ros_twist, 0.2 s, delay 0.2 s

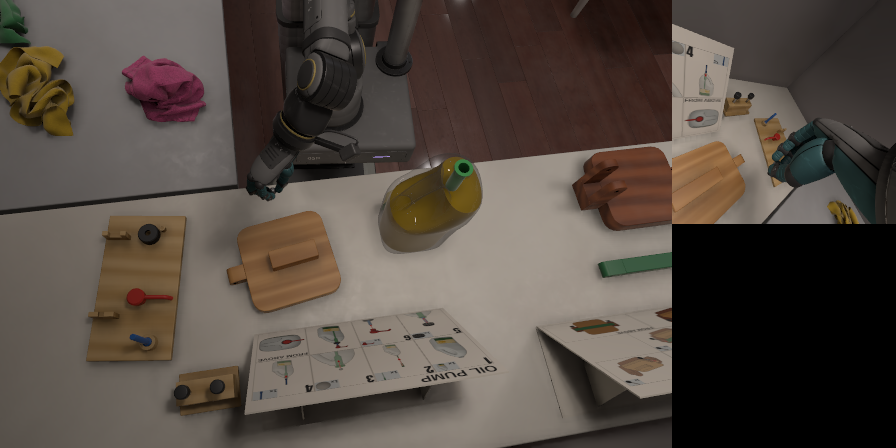R 367 -120 334, 0 0 -100, 53 -85 0, 5, tips 13 30 104, 18 47 105, 3 48 106. Base. Camera 685 -77 1020, -35 8 -93, 6 100 6

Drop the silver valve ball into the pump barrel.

twist: {linear: {x: -0.048, y: 0.281, z: 0.042}, angular: {x: 0.01, y: -0.03, z: 0.14}}
gripper: {position: 0.000}
thumb: {thumb_x: -0.007, thumb_y: -0.001, thumb_z: -0.001}
index: {index_x: 0.000, index_y: 0.000, index_z: 0.000}
middle: {middle_x: 0.004, middle_y: -0.006, middle_z: -0.005}
cmd_vel: {linear: {x: 0.000, y: 0.000}, angular: {z: 0.00}}
